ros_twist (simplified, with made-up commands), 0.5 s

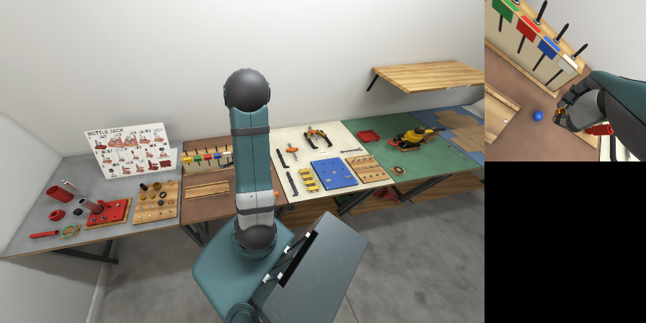R 386 -239 127, -7 5 -100, 78 -61 -9, 11, tips 15 34 124, 21 59 125, 4 60 125. Base. Head -46 52. Camera -7 119 866, 43 -44 -79, -72 -70 0

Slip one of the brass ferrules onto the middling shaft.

twist: {linear: {x: 0.183, y: 0.046, z: 0.121}, angular: {x: -0.01, y: -0.03, z: 0.31}}
gripper: {position: 0.000}
thumb: {thumb_x: 0.000, thumb_y: 0.000, thumb_z: 0.000}
index: {index_x: 0.000, index_y: 0.000, index_z: 0.000}
middle: {middle_x: 0.000, middle_y: 0.000, middle_z: 0.000}
cmd_vel: {linear: {x: 0.000, y: 0.000}, angular: {z: 0.000}}
head: {pan: 0.00, tilt: 0.00}
